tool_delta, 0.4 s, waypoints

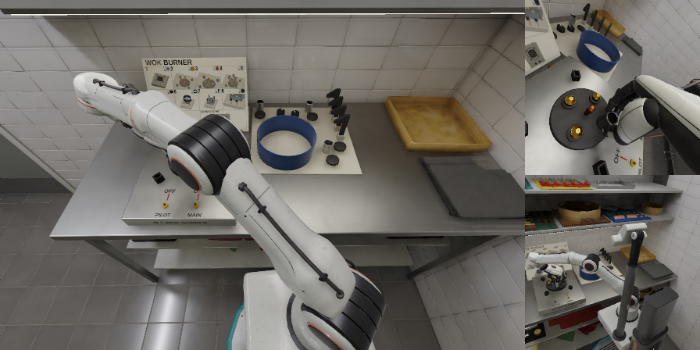R -265 579 512, 0 100 -1, 100 0 0, 28, tips 22 41 177, 34 90 178, 9 91 178, -15 61 79, -31 59 72. Base. Camera 711, 0 80 61, 100 0 0

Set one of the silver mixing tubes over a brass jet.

R500500499500500500510t500495500i500507500m500507500r500500502l500499501 B500500500
